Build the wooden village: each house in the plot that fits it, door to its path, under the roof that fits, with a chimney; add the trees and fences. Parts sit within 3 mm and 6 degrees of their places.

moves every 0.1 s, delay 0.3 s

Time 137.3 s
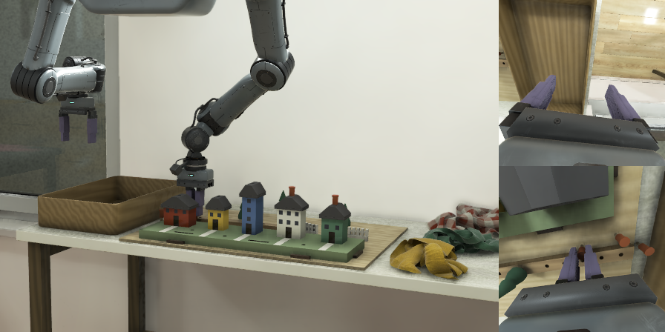C508 R466619817500600500409500541015e517512774 L376571855500600499414500550094e364523776

Re496514476
Re494513476
Re492512476
Re491511477
Re490510478
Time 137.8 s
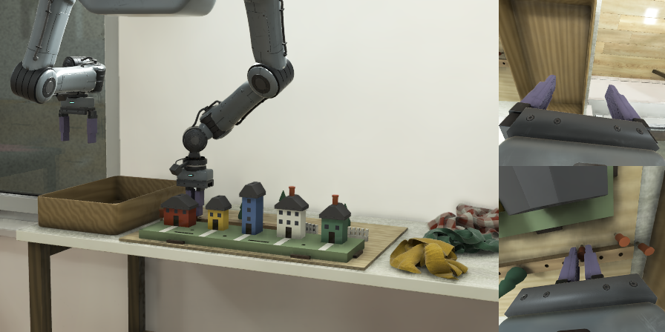C508 R466619818500600500409500541015e516516767 L376571855500600499414500550094e364523776

Re489509479
Re488507480
Re488506481
Re487506482
Re487505484
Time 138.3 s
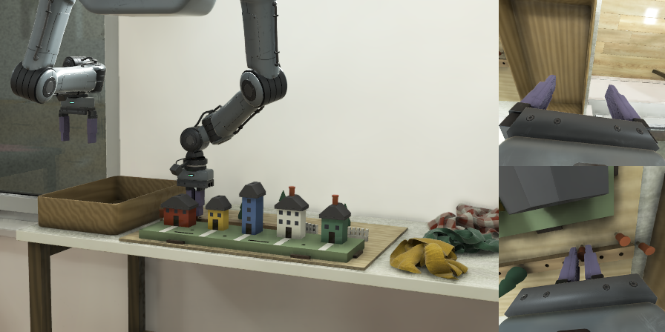C508 R466619818500600500409500541015e511522755 L376571856500600499414500550094e364523776

R500498498e488504485
R501488497500501500500
R505476495500503500500
R514467486500505500500
R521463476500506500500
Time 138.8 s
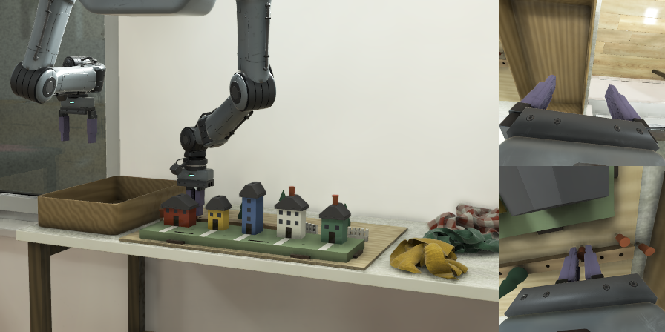C508 R466616817500600500409500541015e504525744 L376571855500600499414500550094e364523776

R526465470500506500500
R528467469499507500500
R529469467499507499500
R530471466500507499500
R531472465500507500500
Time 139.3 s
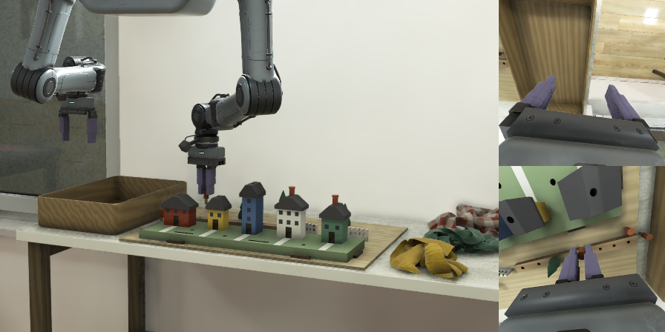C508 R475599806499600500413499550015e507526727 L376571855500600499414500550094e364523776

R531472465500507500500
R530473465500507499500
R531475465499507499500
R532478465499507500500
R528484468500507500500
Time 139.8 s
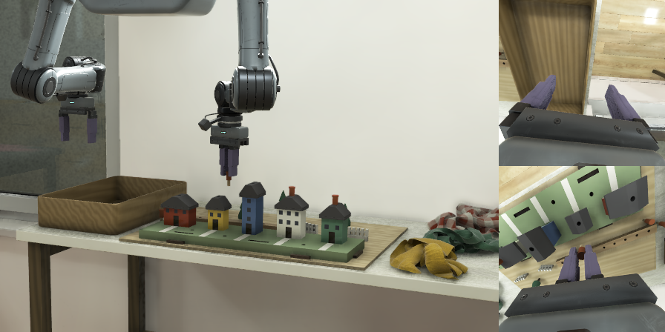C508 R491583787500600501421499561015e504522700 L376571855500600499414500550094e364523776

R519498478500505499500
R511509489
R505508497
hold
hold
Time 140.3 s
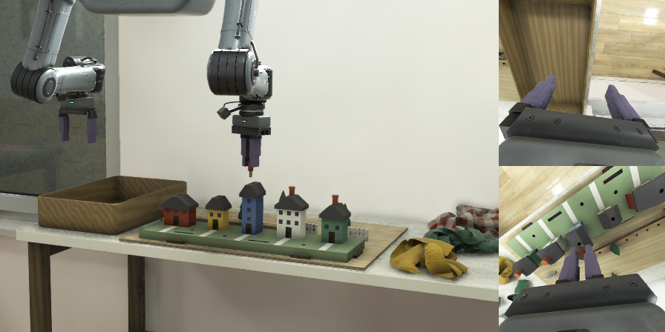C508 R505577771500600500428500569015e492512683 L376571855500600499414500550094e364523776

hold
hold
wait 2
R500504500
R501508500501501500500
R501509499
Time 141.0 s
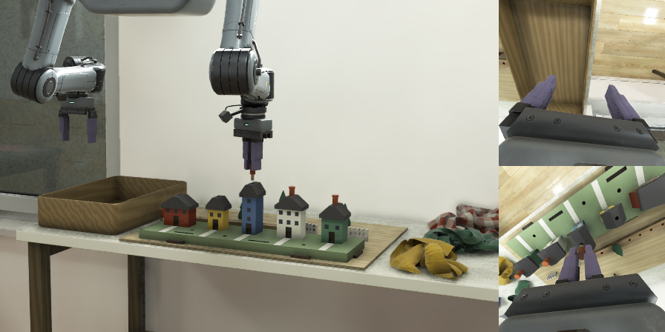C508 R505578771500600500428500569015e493512682 L376571855500600499414500550094e364523776

R500508499
R499505500
hold
R500500500
hold
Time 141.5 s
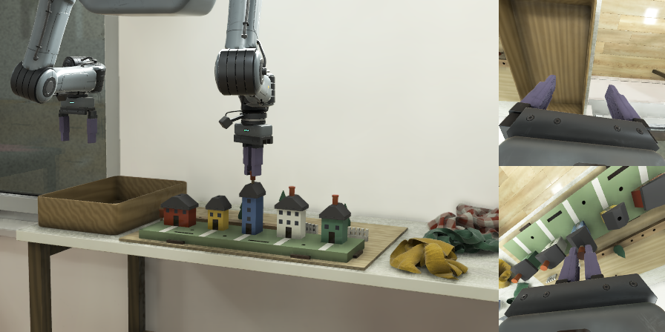C508 R505582770500600501428500570015e496512682 L376571855500600499414500550094e364523776

R500501500
R500504500
R500507500500500500510
R500506500
hold
hold
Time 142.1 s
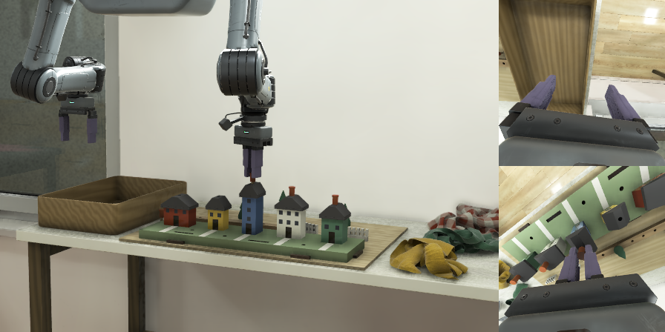C508 R506583770500600501428500570015e497512682 L376571855500600499414500550094e364523776

hold
hold
hold
hold
hold
hold
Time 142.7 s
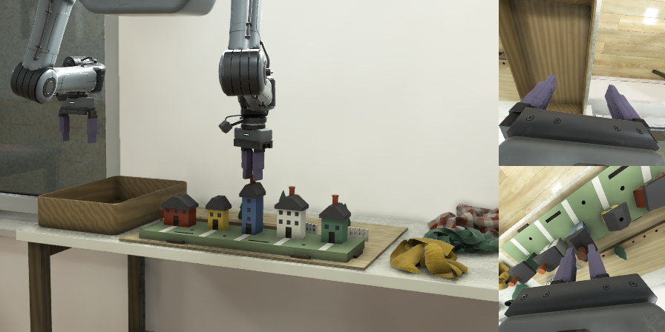C508 R505584770500600501428500570025e498512682 L376571855500600499414500550094e364523776

Le505502496
Le514504491
Le520504488
Le521504488
Le520504490
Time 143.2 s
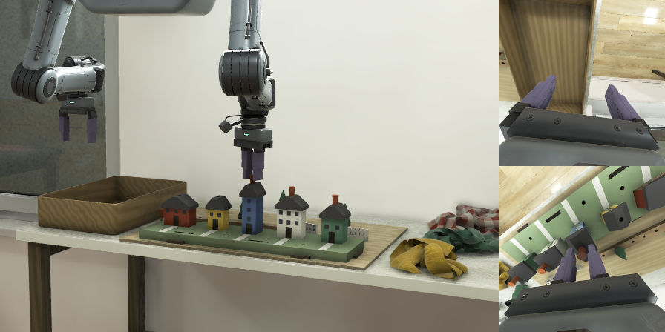C508 R505584770500600501428500570025e498512682 L376571856500600499414500550094e365523775

Le520503491
Le520502492
Le519502494
Le519502495
Le518501496
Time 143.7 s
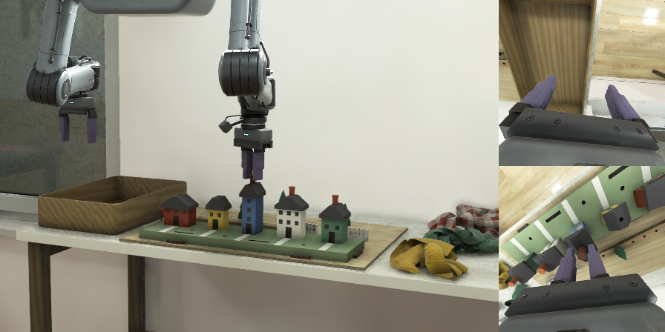C508 R505584770500600501428500570025e498512682 L376571855500600499414500550094e375525769

hold
hold
hold
Re503498497
hold
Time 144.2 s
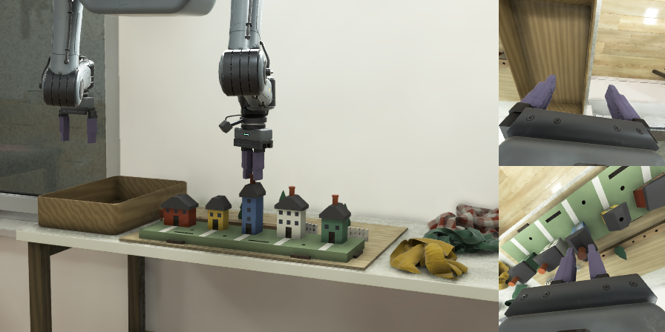C508 R506584770500600501428500570025e498512682 L376571855500600499414500550094e384526767

hold
hold
Re505501501
R500495500e507501501 L503498498500500500460e504500498
R502486500 L511494495500500500460e504499494
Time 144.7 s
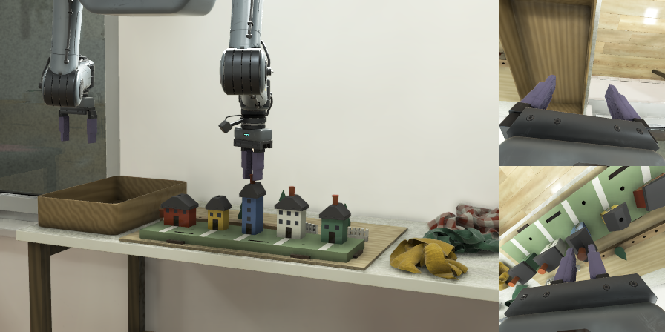C508 R505584770500600501428500570025e498512681 L376571855500600499414500550094e384526767

R510479499 L521496491500499500460
R526478501500499500500 L533504485500498500500
R539482502 L541510482
R546488501500499500500 L543514481500499500460
R549493502500497499500 L543516481500498500463
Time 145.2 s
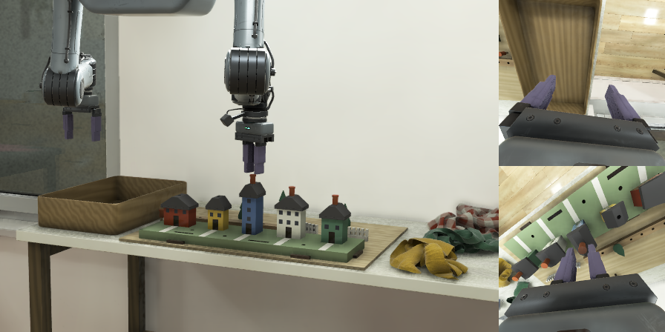C508 R507579771500600501428499570025e500512681 L381569853500600499413500550094e384525764

R549497502499496499500 L543518481500498499500
R550499502499494499500 L543519481
R550500502500492500500 L544518482500499499500
R549501502500489500500 L542519481500498500500
R548502503500486499500 L542519481
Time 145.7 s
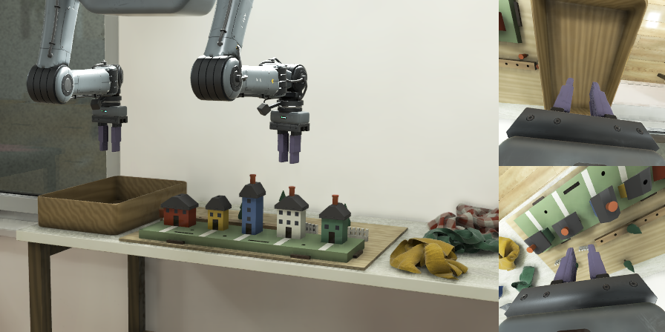C508 R532573771500600501425499566025e483517694 L404577842499600500412500547031e378523756

R546504502499485499500 L542520481500498499500
R541507501499484499500 L542522483
R532509501500484499500 L540525483500499499500
R521512501500487500500 L537528484500499500500
R512511501500491500500 L532533485500498500500
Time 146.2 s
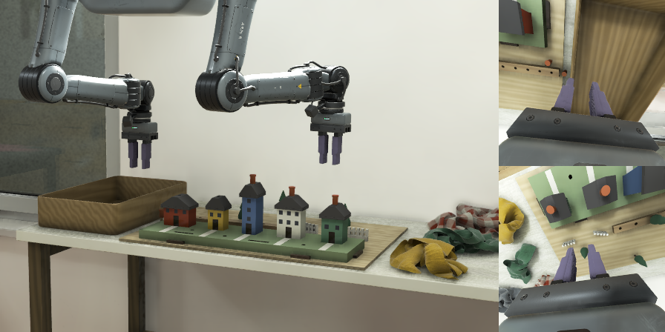C508 R558574771499600500412499548025e487524715 L427588831500600500410500544031e374523760

R505505500 L526538488
R500501500500499499500 L518537491500499499500
L508528496
R500500500 L502518500
hold
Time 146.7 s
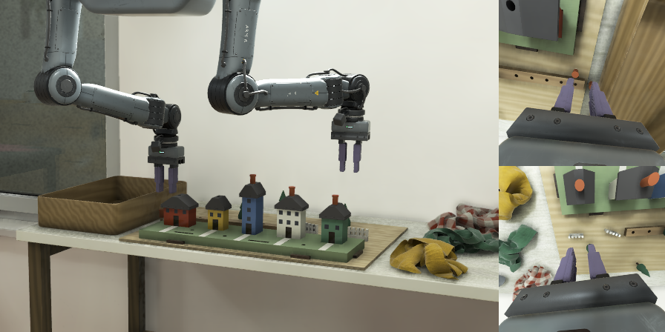C508 R569579772500600500404500529025e492526723 L446606823500600500409500542031e383525765

L500502500
hold
hold
hold
hold
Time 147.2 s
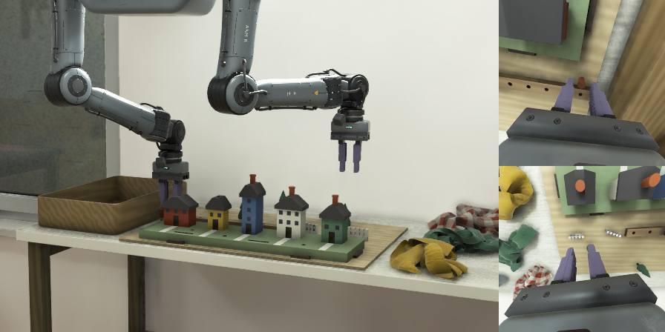C508 R569579771500600500404500529025e492526722 L448614822500600500409500541031e388525764

hold
L500506500
L500512501500499500469
L500512501
L500508501500500500500
L500504500
hold
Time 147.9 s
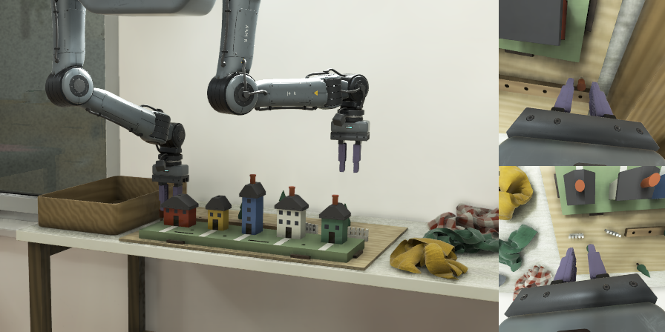C508 R569579771500600500404500529025e492526722 L448617822500600500409500541031e389525764

hold
hold
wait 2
L500490499500501500500
L501479496500503500500
L503469489500506500500
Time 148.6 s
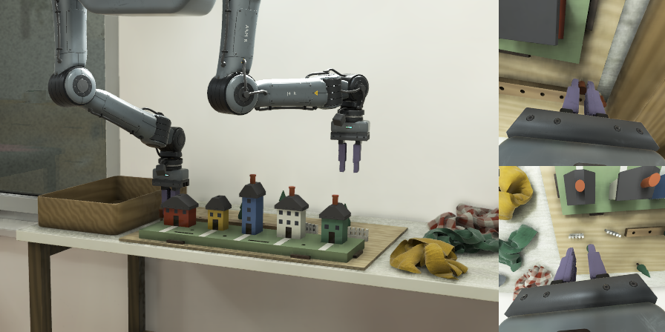C508 R569579771500600500404500529025e492526722 L448619822500600500409500541015e390525765

L505462481500508500500
L507460475500510501500
L508461472500510501500
L509463470499510500500
L510467467499511500500
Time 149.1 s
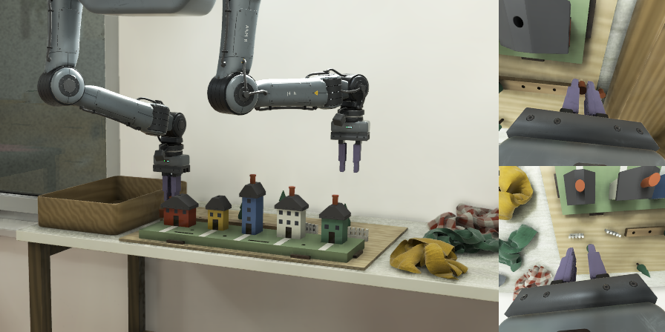C508 R569579771500600500404500529025e492526722 L449606817501600501412500548015e382525764

L511478462499510500500
L510490462500509500500
L508503473500507500500
L504511487499504500500
L502509496
